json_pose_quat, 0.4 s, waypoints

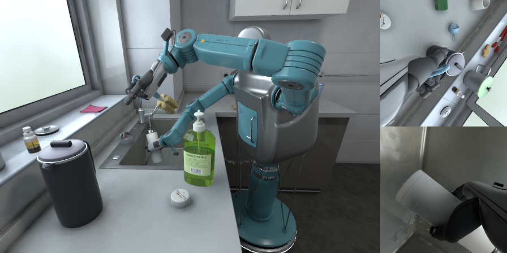R 616 -225 118, -6 -83 -55, 99 1 -13, 40, tips 15 21 123, 21 76 125, 4 75 124. L 705 272 597, 98 -19 0, -7 -32 95, 0, tips 65 -96 79, 23 -44 60, 5 -43 55. Base. Camera 624 828 695, -19 -90 -39, -98 22 -1
{"right": {"position": [0.616, -0.225, 0.118], "rotation": [0.295, 0.598, 0.648, -0.369], "gripper": 0.040, "thumb": [0.015, 0.021, 0.123], "index": [0.021, 0.076, 0.125], "middle": [0.004, 0.075, 0.124]}, "left": {"position": [0.705, 0.272, 0.597], "rotation": [0.466, 0.610, 0.354, 0.534], "gripper": 0.000, "thumb": [0.065, -0.096, 0.079], "index": [0.023, -0.044, 0.060], "middle": [0.005, -0.043, 0.055]}, "base": [0.000, 0.000, 0.000]}

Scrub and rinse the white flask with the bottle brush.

{"right": {"position": [0.615, -0.225, 0.119], "rotation": [0.293, 0.598, 0.647, -0.372], "gripper": 0.025, "thumb": [0.019, 0.054, 0.113], "index": [0.020, 0.051, 0.118], "middle": [0.005, 0.065, 0.121]}, "left": {"position": [0.704, 0.272, 0.597], "rotation": [0.466, 0.610, 0.355, 0.533], "thumb": [0.064, -0.096, 0.079], "index": [0.023, -0.046, 0.056], "middle": [0.006, -0.048, 0.051]}}
